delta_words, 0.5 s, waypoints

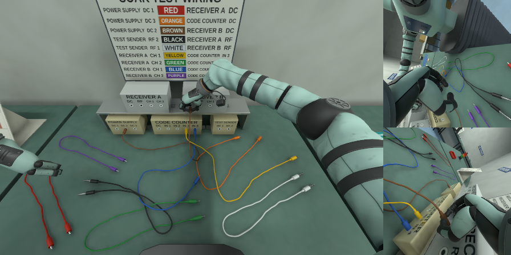R -8 398 463, -2 97 24, -100 0 -7, 3, tips 16 27 92, 15 47 93, 6 38 53. L -351 352 180, 12 94 32, -94 1 35, 8, tips 14 -24 90, 15 -55 92, 5 -36 62. Base. Head 0 39. Camera 553, 0 73 68, 100 0 0

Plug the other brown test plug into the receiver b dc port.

R up 1 away 9 tipaway 2 cw 2 close 3t502522485i505480484m500499501 L right 0t500500500i500500500m500500500 B500500500
